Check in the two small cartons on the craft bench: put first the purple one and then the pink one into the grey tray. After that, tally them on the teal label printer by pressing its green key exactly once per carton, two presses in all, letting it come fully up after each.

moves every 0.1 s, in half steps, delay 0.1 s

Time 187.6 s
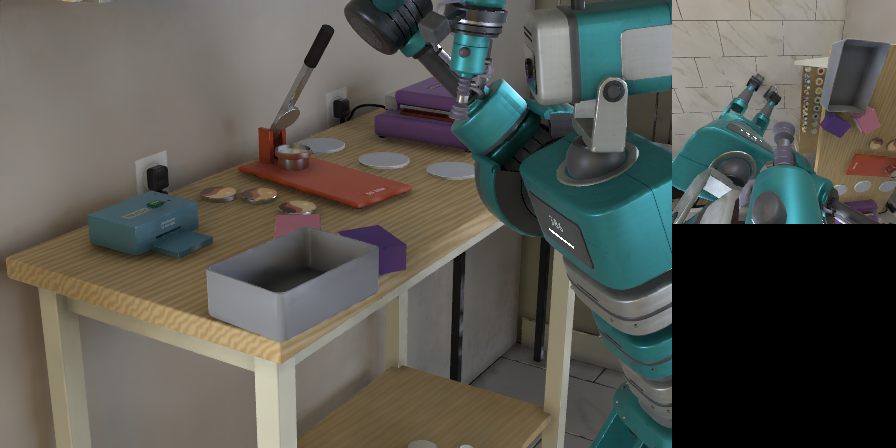C520 R533577549487599494407490535040e514557613

hold
R496506509500504500500
R491514526500512497500
R483526550498522496500
R475538569498530496500
R470542580498536493500
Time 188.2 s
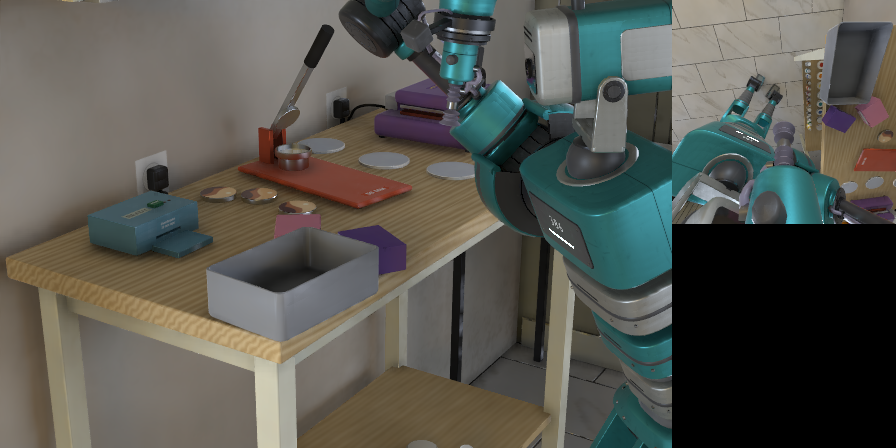C520 R529583559489599495413493549040e512561624

R470544583499536492500
R470546583500536493500e502540590
R470546583501538496500
R470544583501538496500
R470546583500538493500
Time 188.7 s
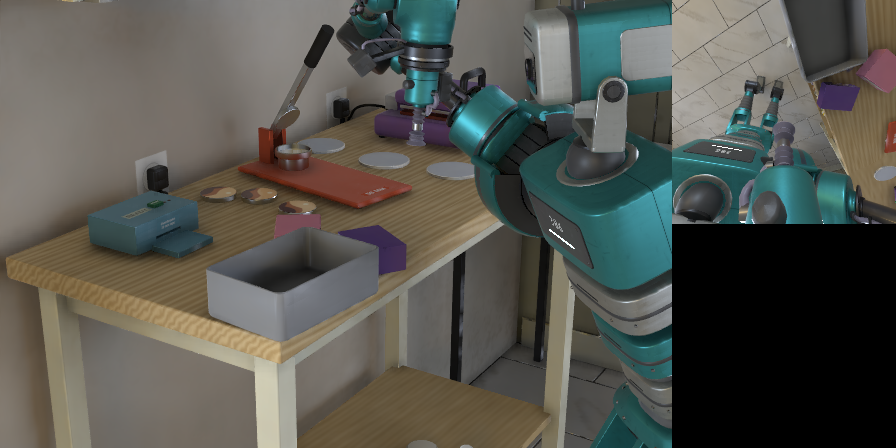C520 R521594579493600497433498574040e511570644

R470548580500536493500
R471552578501536496500
R472556577502538497500
R473560572502538494500
R475568566502534494500
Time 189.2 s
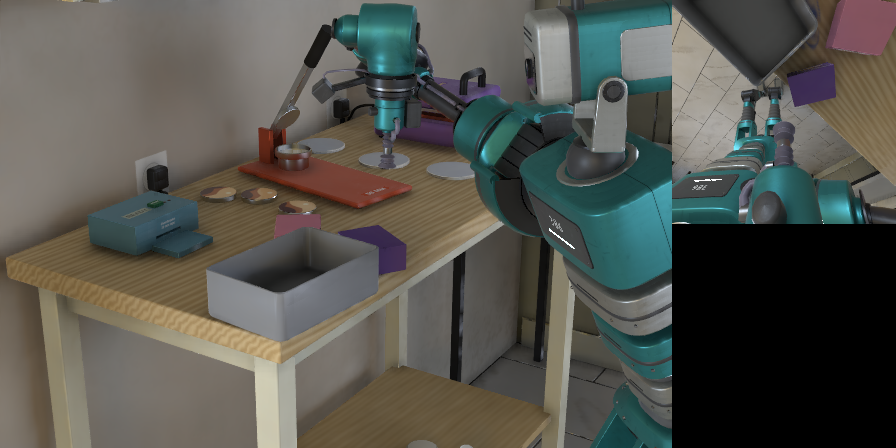C520 R512611603498600498467501594040e520591669

R479576557502530497500
R487570540503522500500
R491556521
R495534506500502500500
R499514502
